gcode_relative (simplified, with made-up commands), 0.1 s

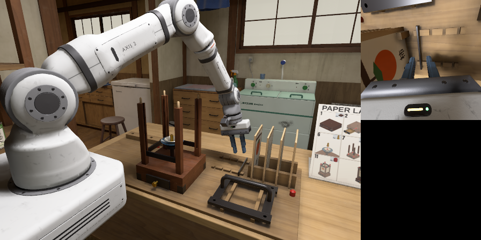R 660 -243 91, 1 -24 -97, -2 97 -24, 26. Base. Camera -166 -444 482, 83 48 -30, 50 -87 -2

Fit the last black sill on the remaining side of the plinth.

G91 G1 X-0.8 Y-2.0 Z-7.5
